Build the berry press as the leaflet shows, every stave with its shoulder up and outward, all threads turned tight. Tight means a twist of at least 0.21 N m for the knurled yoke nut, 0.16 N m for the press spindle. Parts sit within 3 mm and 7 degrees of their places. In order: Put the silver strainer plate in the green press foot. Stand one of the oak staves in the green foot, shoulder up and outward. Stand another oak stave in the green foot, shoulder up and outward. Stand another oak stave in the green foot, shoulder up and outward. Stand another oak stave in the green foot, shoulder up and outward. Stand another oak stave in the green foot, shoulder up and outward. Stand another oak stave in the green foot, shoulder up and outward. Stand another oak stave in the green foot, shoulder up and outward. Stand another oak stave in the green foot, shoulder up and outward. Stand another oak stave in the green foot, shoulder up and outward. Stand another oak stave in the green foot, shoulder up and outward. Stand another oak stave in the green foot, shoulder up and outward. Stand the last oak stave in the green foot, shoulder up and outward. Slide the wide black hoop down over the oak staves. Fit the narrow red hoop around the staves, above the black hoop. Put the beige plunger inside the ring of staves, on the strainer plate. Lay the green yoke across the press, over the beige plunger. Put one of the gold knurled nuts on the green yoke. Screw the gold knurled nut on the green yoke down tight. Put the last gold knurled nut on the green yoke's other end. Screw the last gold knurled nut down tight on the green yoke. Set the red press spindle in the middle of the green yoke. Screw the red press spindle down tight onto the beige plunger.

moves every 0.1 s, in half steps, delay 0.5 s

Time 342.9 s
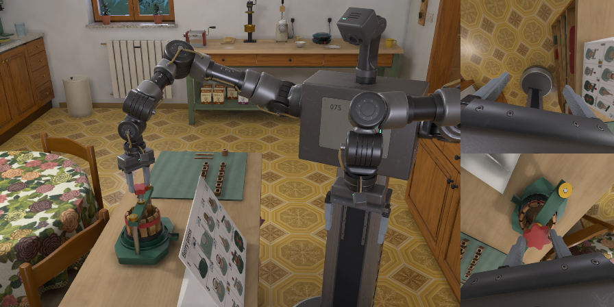C525 R424678567500600500421500438049e457582613 L571651461501600500412501547110e631575466

R501504499500608500500
R501504499500608500500
R500504500500608500500e498508504
R500504500500606500500
R500504500500600500500
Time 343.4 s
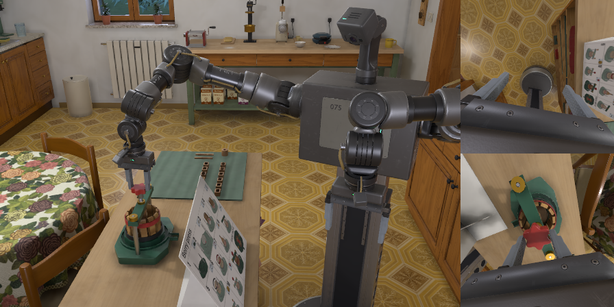C525 R424679567500600500405500530049e455586615 L571651461501600500412501547110e631575466

R500504500500564500500
hold
hold
hold
R500504500500502500514
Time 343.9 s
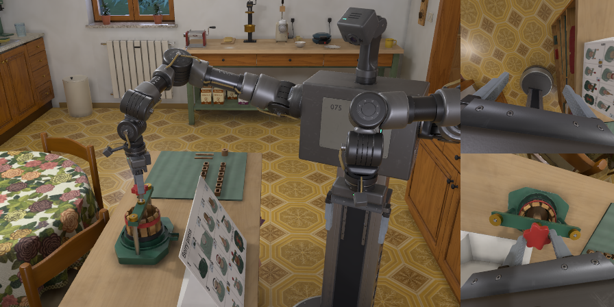C525 R424679567500600500480500598049e455590616 L571651461501600500412501547110e631575466

hold
hold
hold
hold
R501498499
R501498499500476500500
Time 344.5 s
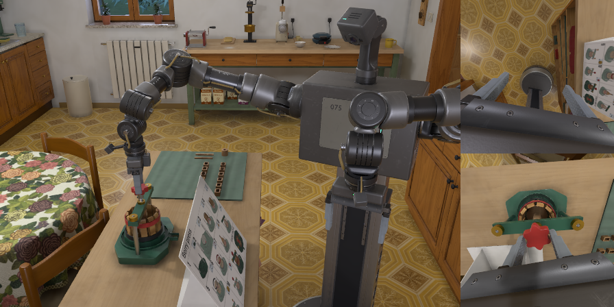C525 R424679567500600500491500600051e454590617 L571651461501600500412501547110e631575466

R501500499500432500500
R500500500499402501500
R500500500499392501500
R500498500500390500500
R501500501501392501500
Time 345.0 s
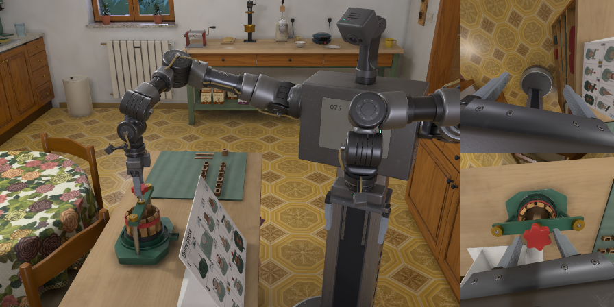C525 R424679567500600500489500599063e454590616 L571651461501600500412501547110e631575466

R500500500500390500500
R501500499500390500500
R500500500500390500500
R501500501500392500500
R501500501500392500500
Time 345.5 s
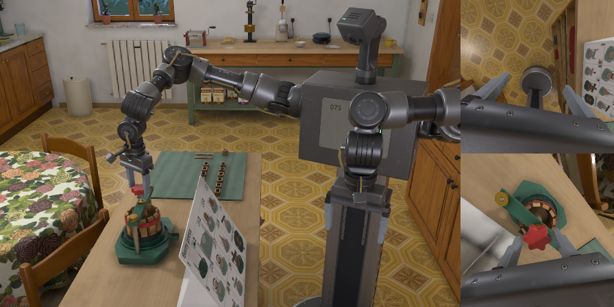C525 R423679567500600500410500544063e456586615 L571651461501600500412501547110e631575466

R500500500499390501500
R500500500499390501500
R500498500500390500500
R500498500500390500500
R501500499500392500500
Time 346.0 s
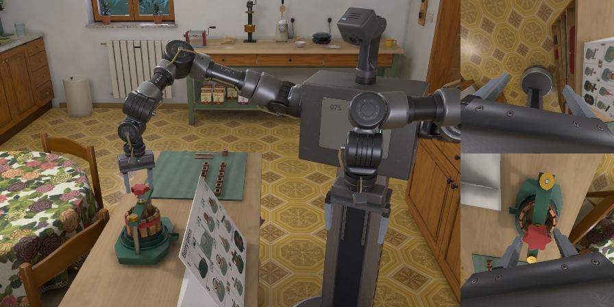C525 R424680567500600500415500448063e457581612 L571651461501600500412501547110e631575466

R501500499499392501500
R500500500499392501500
R501500501500392500500
R501500501500392500500
R500500500500390500500
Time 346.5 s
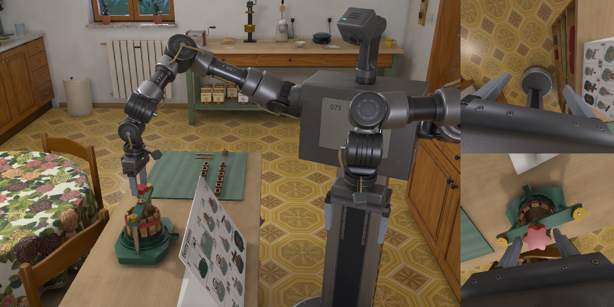C525 R424680567500600500499500400063e460575607 L571651461501600500412501547110e631575466

R500500500500390500500
R500500500499392501500
R500500500499392501500e507490486
R501500501500392500500e503496495
R500500500500392500500e500500500
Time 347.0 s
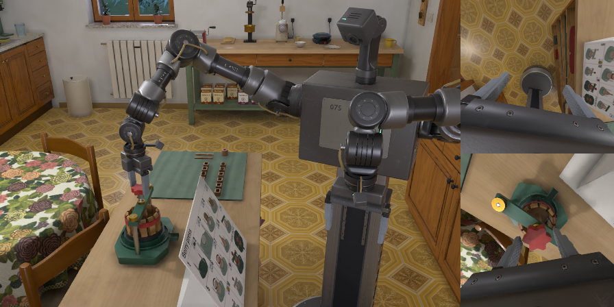C525 R424680567500600500578500438063e462571603 L571651461501600500412501547110e631575466

R500500500500416500500
R500498500500456500500e499500501
hold
hold
R500500500500502500483
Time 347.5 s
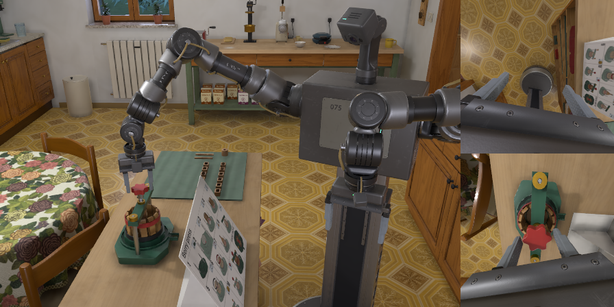C525 R424680567500600500591500542063e464568598 L571651461501600500412501547110e631575466

hold
hold
hold
hold
hold
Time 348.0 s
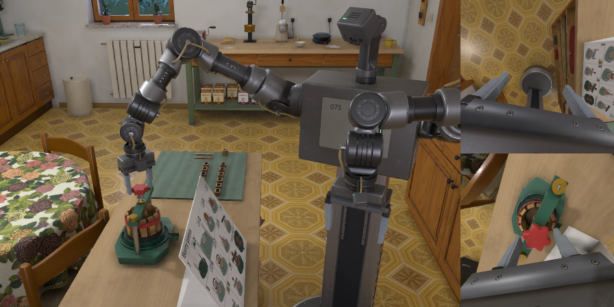C525 R424680567500600500581500558063e464568598 L571651461501600500412501547110e631575466

R501500499500524500500
R501500499500566500500
R501500499500598500500
R501500499500608500500
R501500499500608500500
R501500499500608500500
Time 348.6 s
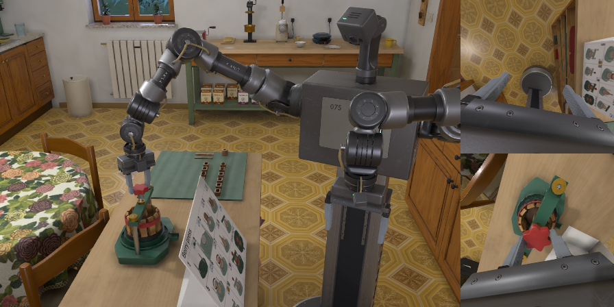C525 R424680567500600500582500557049e464568599 L571651461501600500412501547110e631575466

R501500499499608501500
R501500499499608501500
R501500499500610500500
R501500499500608500500
R501500499500608500500
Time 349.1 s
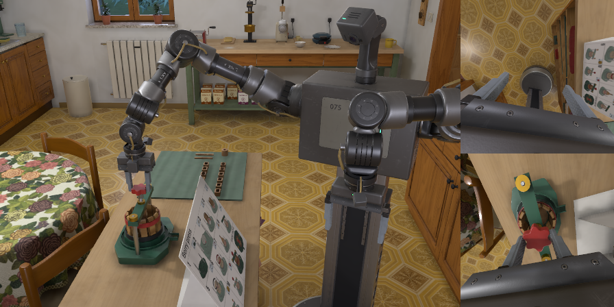C525 R424680567500600500596500471049e461573605 L571651461501600500412501547110e631575466

R501500499500608500500
R501500499500610500500
R501500499500608500500
R501500499500608500500
R500500500500610500500
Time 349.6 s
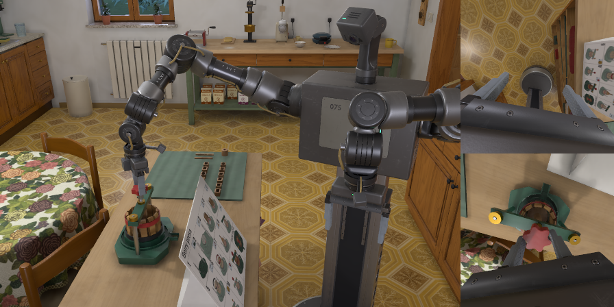C525 R424680567500600500527500404049e458578610 L571651461501600500412501547110e631575466

R500500500500608500500
R501500499500608500500
R501500499500608500500
R501500499500610500500
R501500499500608500500
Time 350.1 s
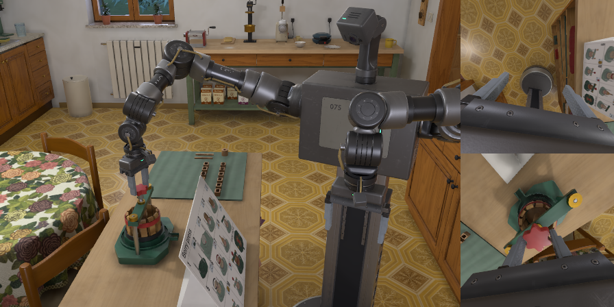C525 R424680567500600500441500419049e457582612 L571651461501600500412501547110e631575466

R501500499500608500500
R500500500499610501500
R500500500500608500500
R500500500500608500500
R501500499500608500500
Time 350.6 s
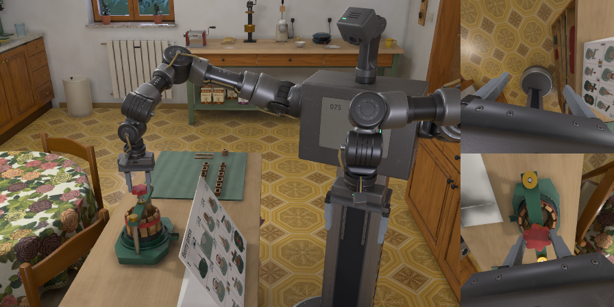C525 R424680567500600500401500516049e455588615 L571651461501600500412501547110e631575466

R501500499500586500500
R501500499500542500500
hold
hold
R501500499500500500514
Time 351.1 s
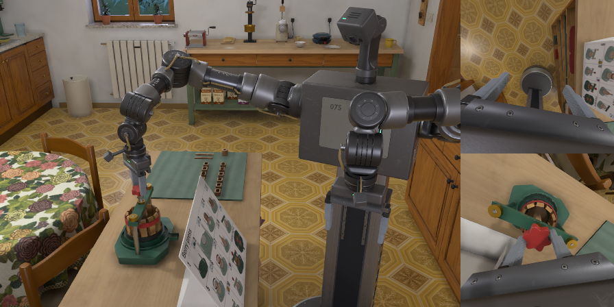C525 R424681567500600500451500587049e454591616 L571651461501600500412501547110e631575466

hold
hold
hold
R501500501500492500500
R500500503500456500500
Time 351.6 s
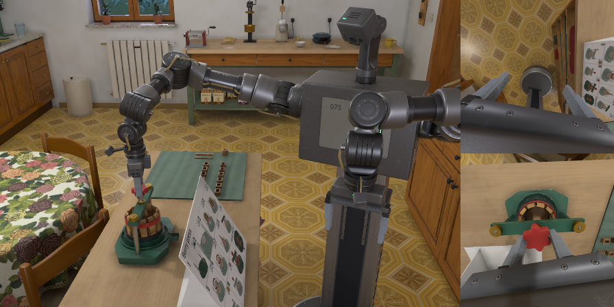C525 R424681567500600500488500599049e454592617 L571651461501600500412501547110e631575466

R500498500500416500500
R500498500500394500500
R500500500499390501500
R500500500499392501500
R500498500500390500500
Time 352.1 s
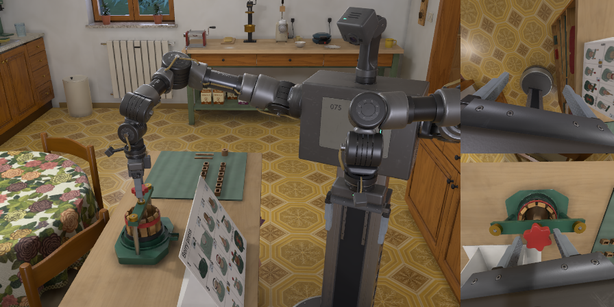C525 R424681567500600500475500597063e454591617 L571651461501600500412501547110e631575466

R501498499500392500500
R501500499500392500500
R500500500500392500500
R501500501501390501500
R501498501500392500500
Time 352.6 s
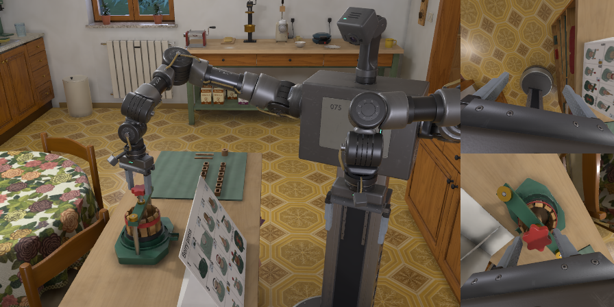C525 R424681567500600500405500532063e455587615 L571651461501600500412501547110e631575466

R500498500500390500500
R500498500499392501500
R500500500499390501500
R500500500500392500500
R500500500500390500500
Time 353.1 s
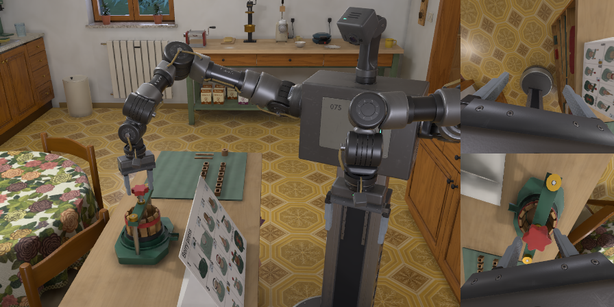C525 R424681567500600500422500437063e457582612 L571651461501600500412501547110e631575466

R501498499500390500500
R500498500500390500500
R500498500499392501500
R501500501500392500500
R501500501500392500500
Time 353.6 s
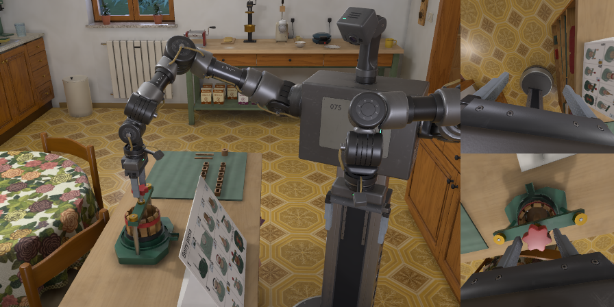C525 R424681567500600500512500401063e459576608 L571651461501600500412501547110e631575466

R500500500500392500500
R500500500500392500500
R500500500500390500500
R500498500500390500500e506494492
R501498501500398500500e499502508
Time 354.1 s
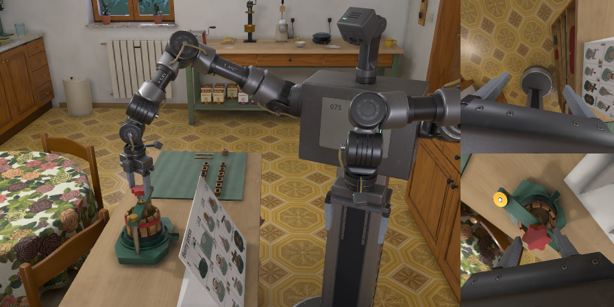C525 R424681567500600500585500448063e461572603 L571651461501600500412501547110e631575466

R501500501499436499500
hold
hold
R500500497500500500483
hold
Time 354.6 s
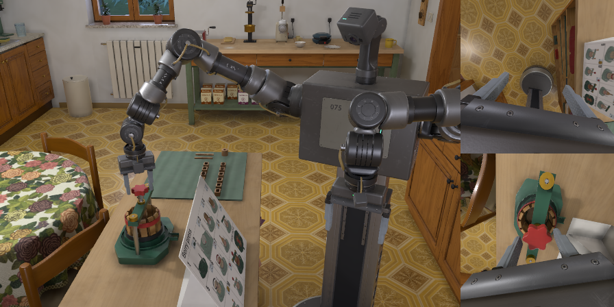C525 R424681567500600501586500552063e464569598 L571651461501600500412501547110e631575466

R500498500
hold
hold
hold
R499498501500508503500
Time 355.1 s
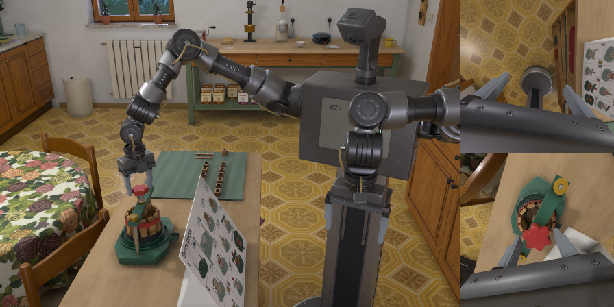C525 R424681567501600500580500560063e464569598 L571651461501600500412501547110e631575466

R499500501500546503500
R499500501500586500500
R499500501500604500500
R501500501500606500500
R501500501500608500500
R501500501500610500500
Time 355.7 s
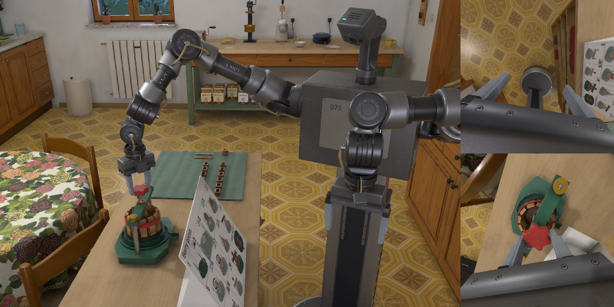C525 R424681567500600500583500555049e463569599 L571651461501600500412501547110e631575466

R501500501500610500500
R501500501500608500500
R503500500500608500500
R503500500500608500500
R503500500500608500500
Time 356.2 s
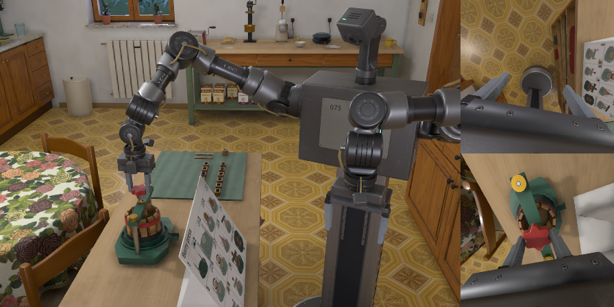C525 R424681567500600500596500474049e461573604 L571651461501600500412501547110e631575466

R503500500500608500500
R503500500500610500500
R503500500500608500500
R504500499500608500500
R503500497500610500500
